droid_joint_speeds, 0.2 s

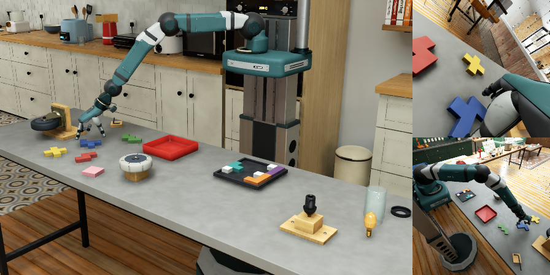R joints 43 81 61 0 -11, 575 -474 893, -7 -9 -99, 82 -57 0, 69, tips 15 -11 123, 16 101 125, 6 43 74. Torso joints 864. Base. Camera 1722 1195 1561, -71 -62 -33, -66 76 -1

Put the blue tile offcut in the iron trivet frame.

[0.01, -0.01, 0.03, -0.03, -0.11, 0.28, 0.000, 0.000, 0.000, 0.000, 0.000, 0.000, 0.000, 0.000, 0.000, 0.000, 0.000, 0.000, 0.00]
